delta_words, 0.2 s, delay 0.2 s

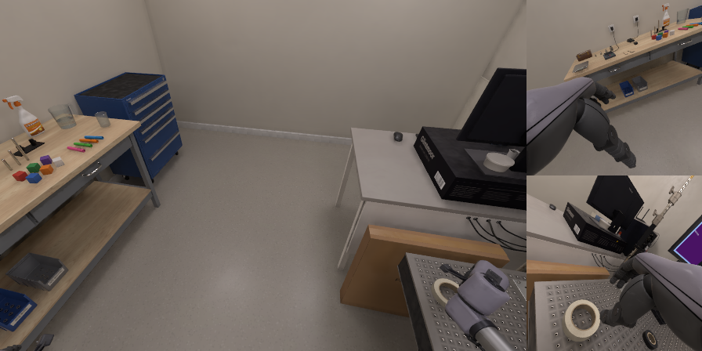R 653 725 379, 25 94 25, 80 -34 49, 51, tips 15 14 124, 23 80 125, 5 80 125, -11 40 66, -27 38 60. L -527 677 159, -6 94 34, 98 11 -16, 96, tips 15 12 123, 26 -105 124, 5 -106 125, -16 -106 122, -40 -102 103. Base. Camera 1703, 0 63 78, 100 0 0

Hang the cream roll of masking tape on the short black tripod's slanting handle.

R right 7 down 1 away 1 tipaway 1 tipleft 1 open 1t500500500i500500500m500500500r500500500l500501500 L right 0 tipaway 0 B500500500
